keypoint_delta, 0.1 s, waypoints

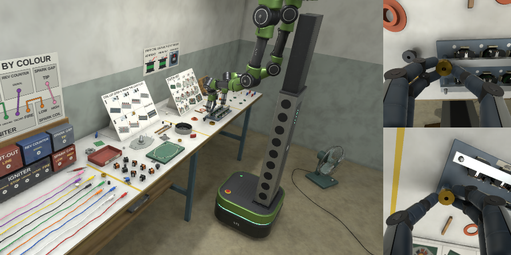R 334 849 2219, -1 100 -1, -8 -2 -100, 18, tips 0 -21 146, 12 16 146, -12 13 147. L 222 849 2022, -1 100 0, 61 1 79, 16, tips 0 14 145, 12 -22 146, -12 -16 147. Base. Camera 914, 4 45 89, 100 -9 0

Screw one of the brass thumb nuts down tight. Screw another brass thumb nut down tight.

R500500497522499474484500534t500511497i500494499m500494498 L497499499501499470503500537t500493497i500505499m500506498 B500500500
